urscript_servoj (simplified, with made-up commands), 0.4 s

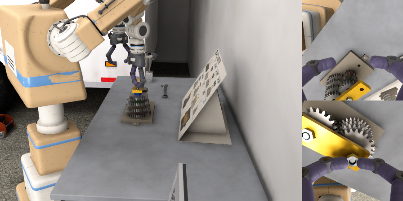R joints 128 9 -121 116 -53 22 -70, 333 -128 137, 0 0 -100, -11 -99 0, 11, tips 0 -14 129, 0 14 130. L joints 128 6 -115 102 -62 31 16, 362 95 180, 0 -1 -100, 99 17 -1, 48, tips 0 33 130, 0 -32 131. Torso joints 484. Base. Camera -274 -1220 562, 49 79 -36, 85 -52 1
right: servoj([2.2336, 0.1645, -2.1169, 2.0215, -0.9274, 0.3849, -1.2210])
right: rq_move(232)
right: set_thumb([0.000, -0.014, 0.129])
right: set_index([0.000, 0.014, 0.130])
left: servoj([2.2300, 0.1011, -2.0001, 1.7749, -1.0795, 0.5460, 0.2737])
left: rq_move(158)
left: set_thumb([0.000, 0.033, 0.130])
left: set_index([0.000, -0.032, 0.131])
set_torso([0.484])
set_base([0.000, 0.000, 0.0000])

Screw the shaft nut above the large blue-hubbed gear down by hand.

right: servoj([2.1656, 0.1877, -2.0372, 2.0047, -1.0306, 0.3634, -0.2811])
right: rq_move(255)
right: set_thumb([0.000, -0.010, 0.127])
right: set_index([0.000, 0.004, 0.126])
left: servoj([2.2266, 0.1002, -2.0021, 1.7737, -1.0782, 0.5437, 0.2729])
set_torso([0.485])
set_base([0.000, 0.000, 0.0005])
